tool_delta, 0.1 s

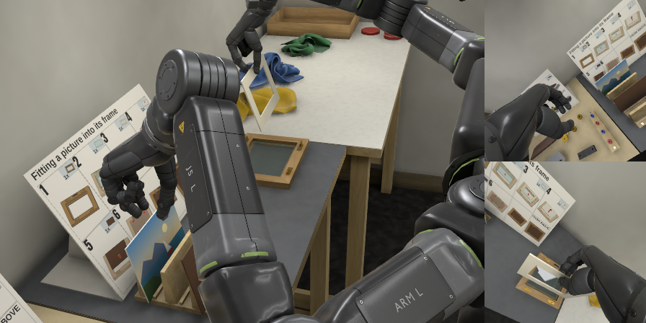R -4 466 1203, 26 96 -6, -91 27 31, 0, tips 15 40 124, 23 53 125, 6 53 125, -10 42 56, -22 42 51. L -149 419 600, 0 100 0, 91 0 -42, 20, tips 15 -30 124, 24 -65 125, 6 -64 125, -10 -40 66, -22 -39 60. Base. Camera 754, -3 51 86, 100 6 0

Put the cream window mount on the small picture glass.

R450499528502499500500t502517493i499492497m500493496r500500500l500500500 L500500500500500500501t500500500i500500500m501500500r500500500l500500500 B500500500
